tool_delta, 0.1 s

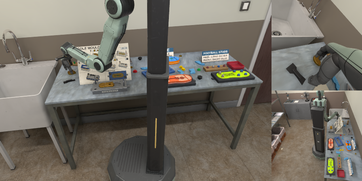R -586 742 1419, 9 99 6, -59 1 80, 81, tips 19 6 149, 31 106 150, 8 106 150, -13 48 79. Base. Camera 825, -2 57 82, 100 4 0

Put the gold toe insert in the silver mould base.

R481546513501500514501t500499500i500500500m500500500r500500500 B500500500
